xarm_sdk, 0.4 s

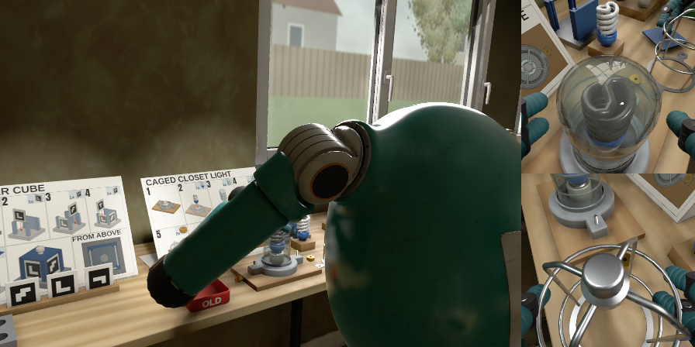R 419 -202 99, 27 69 -68, 93 -36 0, 90, tips 0 -58 146, 12 53 147, -12 45 147. L 445 24 133, 42 -70 -57, -86 -51 0, 99, tips 0 58 146, 12 -57 146, -12 -58 146. Base. Camera -456 650 512, 83 -53 -19, -53 -85 3
right.set_servo_cartesian([419.0, -202.0, 98.7, -179.9, -47.5, 68.7])
right.set_gripper_position(606)
right.move_thumb(0.0, -57.6, 145.6)
right.move_index(11.5, 53.4, 146.7)
right.move_middle(-11.5, 45.4, 146.9)
left.set_servo_cartesian([444.8, 23.6, 133.0, 179.9, -55.0, -59.1])
left.set_gripper_position(667)
left.move_thumb(0.0, 58.3, 145.8)
left.move_index(11.5, -57.4, 146.3)
left.move_middle(-11.5, -58.2, 146.2)
base.move(0.0, 0.0, 0.0)

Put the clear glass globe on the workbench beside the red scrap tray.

right.set_servo_cartesian([419.0, -202.2, 98.6, -179.9, -47.4, 68.6])
right.set_gripper_position(506)
right.move_thumb(0.0, -44.2, 146.6)
right.move_index(11.5, 37.4, 146.8)
right.move_middle(-11.5, 39.2, 147.1)
left.set_servo_cartesian([448.3, 17.2, 130.0, 179.9, -55.0, -59.1])
left.set_gripper_position(666)
left.move_thumb(0.0, 59.0, 145.9)
left.move_index(11.5, -57.6, 146.3)
left.move_middle(-11.5, -57.8, 146.3)
base.move(0.0, 0.1, 0.0)
